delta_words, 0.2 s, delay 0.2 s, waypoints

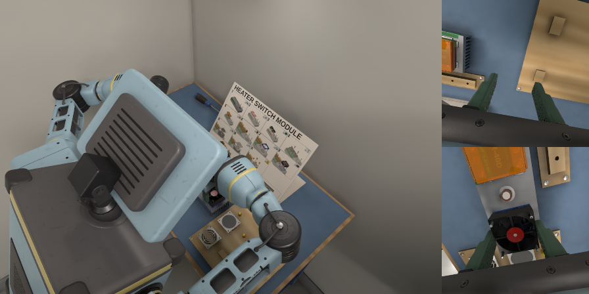R 10 906 545, 0 100 1, 78 -1 62, 59. L -191 846 791, 1 100 0, -62 1 78, 55. Base. Camera 973, 3 76 64, 100 -4 0

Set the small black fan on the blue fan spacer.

R down 4 near 2 tipaway 0 open 10 L away 1 tipaway 0 B500500500
